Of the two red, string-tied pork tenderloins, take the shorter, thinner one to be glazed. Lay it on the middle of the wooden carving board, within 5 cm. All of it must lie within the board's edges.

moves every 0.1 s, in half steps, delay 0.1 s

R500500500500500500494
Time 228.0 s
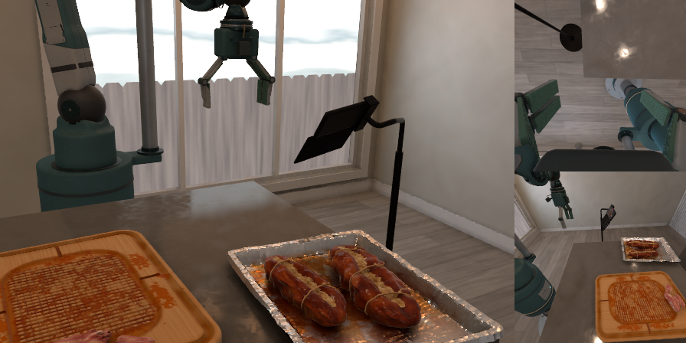C518 R491560601500600500411500454164e348421630

R500502486
R501506462500500500482
R502510434
R503512412500500500471
R505514398
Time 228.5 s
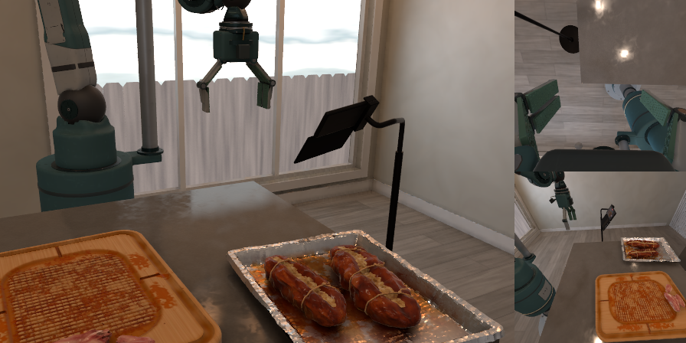C518 R492562590500600501411501454164e351421631

R505516392496502500460
R503516392494502502465
R503514394494500502473
R505514394
R503516394494500500488
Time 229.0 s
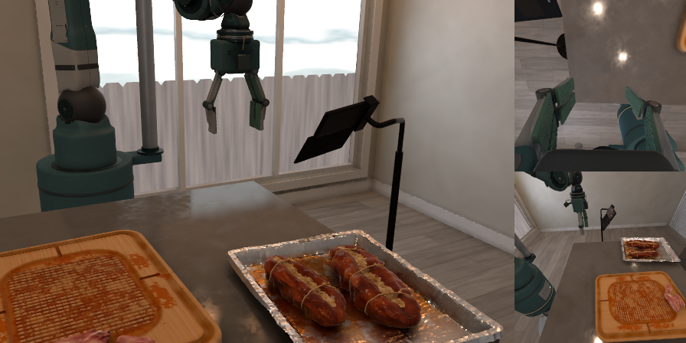C518 R492566561500600503411502454111e367419629

R507516392
R509514392494502502500
R511514394
R513516394
R515516394
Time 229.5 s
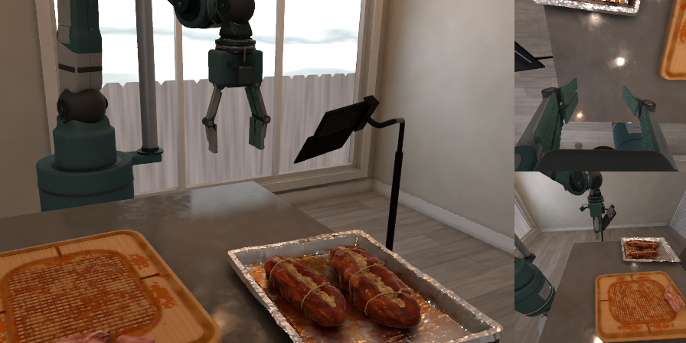C518 R494570531500600502411501455099e383419618

R519516393
R523514395
R527514395494502500500
R531514397
R535516397
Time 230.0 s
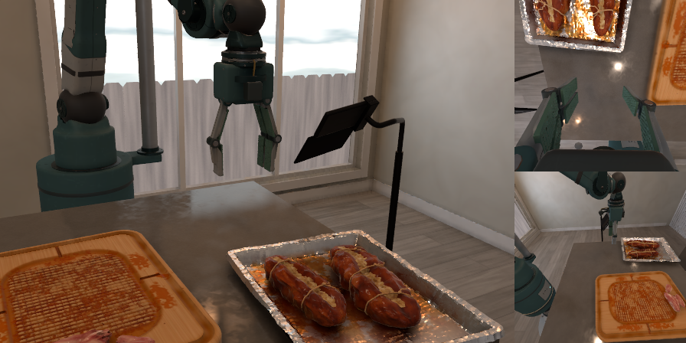C518 R499575502500600502410501455099e399423601

R541516399
R545514403
R551514406
R555516406
R557520408
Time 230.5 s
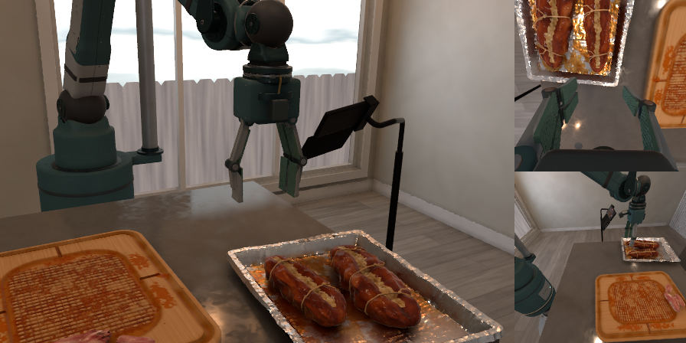C518 R511579475499600501410500455099e414431581

R557526410
R556536416
R552548422
R538554441
R521552465
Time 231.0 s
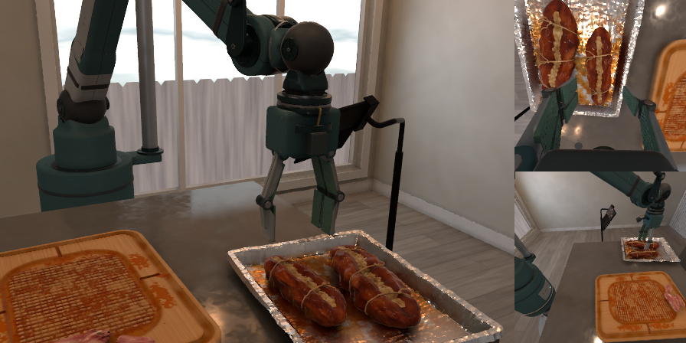C518 R525589452499600501410500456099e429445561

R510538486
R506516496
hold
hold
R500504500500500500495
